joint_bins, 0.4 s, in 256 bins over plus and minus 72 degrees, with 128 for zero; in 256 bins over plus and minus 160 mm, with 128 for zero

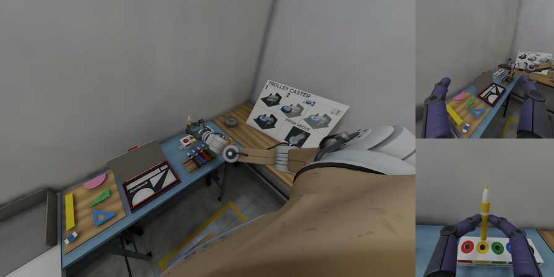R joints 22 35 -49 85 27 -22 133, 594 -318 1006, 98 1 -20, 1 -100 0, 8, tips 0 -12 145, 0 12 146. L joints -24 43 52 130 -59 30 157, 329 310 1227, 62 -78 -7, -78 -62 8, 126, tips 0 75 146, 0 -74 147. Torso joints 628. Base. Head -37 46. Camera 79 -47 1499, 56 -42 -72, -60 -80 0

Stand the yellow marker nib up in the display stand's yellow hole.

127 127 128 125 130 132 128 0 128 128 128 128 128 128 128 128 128 128 128 128 128 255 128 128 128 128 128 128 128 128 128 128 128 128
